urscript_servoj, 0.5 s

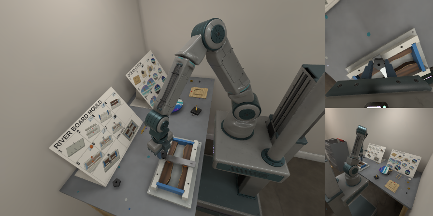R joints -1 28 45 117 -28 46 -89, 406 263 91, 0 -1 -100, -48 -88 0, 33. Torso joints 523. Base. Camera 249 604 704, 27 -70 -66, -96 -28 -9
servoj([-0.0135, 0.4949, 0.7856, 2.0429, -0.4959, 0.7992, -1.5482])
rq_move(177)
set_torso([0.523])
set_base([0.000, 0.000, 0.0000])

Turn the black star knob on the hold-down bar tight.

servoj([-0.2336, 0.4196, 0.5066, 2.0433, -0.3079, 0.7533, -0.5867])
rq_move(199)
set_base([0.000, 0.000, -0.0003])
